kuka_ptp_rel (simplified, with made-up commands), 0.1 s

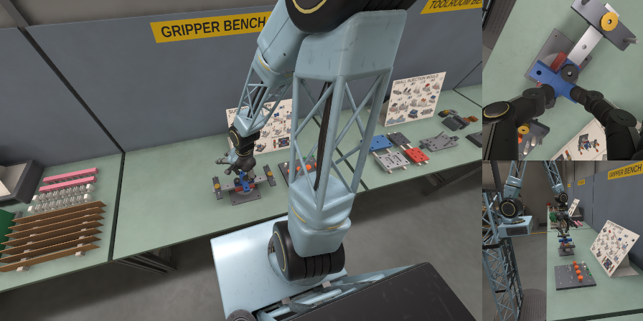R joints 8 17 16 144 -11 17 -14, 443 49 190, 4 3 -100, 85 52 5, 20, tips 0 -23 176, 30 124 157, 0 20 178, -30 124 157. Torso joints 629. Base. Head -17 54. Camera 10 182 921, 56 -17 -81, -29 -96 0

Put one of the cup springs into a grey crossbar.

PTP_REL {A1 0.99, A2 -0.93, A3 -2.36, A4 0.12, A5 1.31, A6 0.70, A7 2.89}
GRIP(21.7)
